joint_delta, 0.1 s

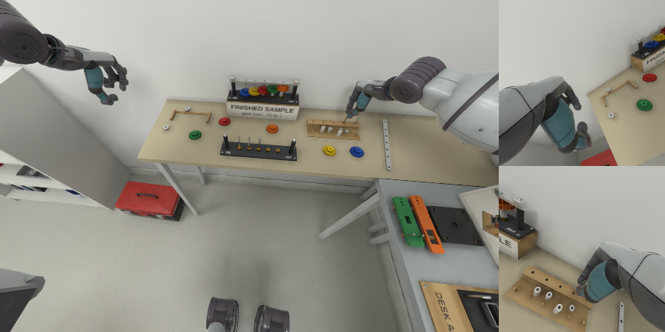R joints 100 58 -83 100 53 -51 50, 820 -291 86, 5 9 -99, 100 6 5, 0, tips 21 47 153, 25 69 155, 9 54 87. L joints 83 88 -57 118 66 -59 39, 639 490 206, 1 1 -100, -100 -5 -1, 18, tips 24 -31 133, 26 -85 136, 9 -54 93. Torso joints 436. Base. Camera 205 10 577, 53 8 -84, 15 -99 0

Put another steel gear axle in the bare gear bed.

R521500503536501462523500t500504499i501495498m500500497 L500500500500500501500501t500499499i500500500m499500500 B500500500
